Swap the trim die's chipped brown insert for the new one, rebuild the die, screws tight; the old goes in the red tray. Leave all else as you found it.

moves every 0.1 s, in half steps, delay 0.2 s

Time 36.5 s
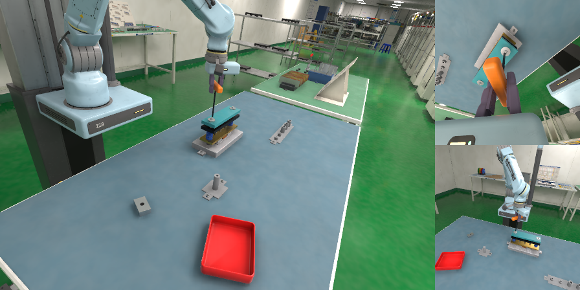C531 R506563440502600499403501477017e436469432

R503500506500608500500
R506500503500610500500
R506500503500612500500
R506500503500612500500
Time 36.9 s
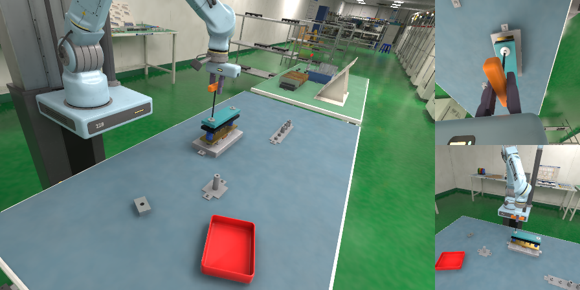C531 R506563441500600498416501555017e438467439

R508500501500612500500
R508500499500614500500
R508500497500612500500
R506498497500614500500
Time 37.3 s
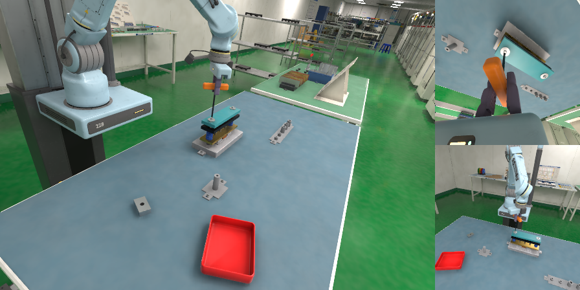C531 R508563442499600499486501599017e441467446

R506500495500616500500
R505500493500618500500
R503500492500620498500
R501500492500618498500e504498518
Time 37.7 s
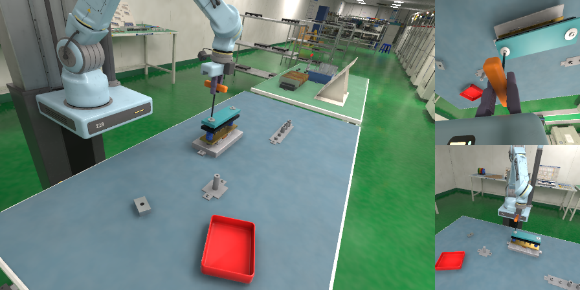C531 R509563441498600500565501576017e443467451

R499500492502618500500
R497500492502618500500
R495500492500620500500
R493498495500618498500
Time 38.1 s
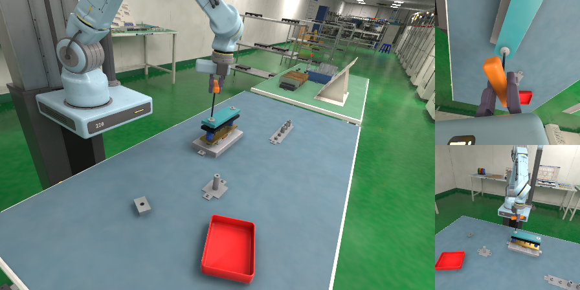C531 R509563439499600502600501497017e444467456

R493500495500614498500
R494500497500614498500
R492500499500612500500
R492500499500598500500
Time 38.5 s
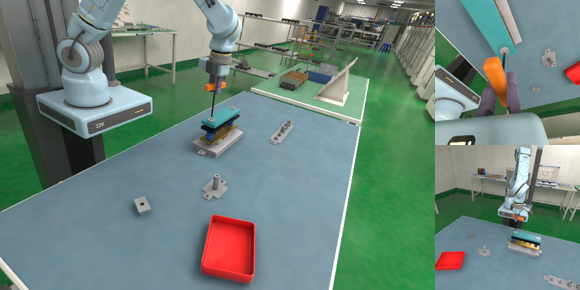C531 R508563438500600502560501420017e445467462

R496502500500556498500
R500504500
R500508500500502500500
R500512500
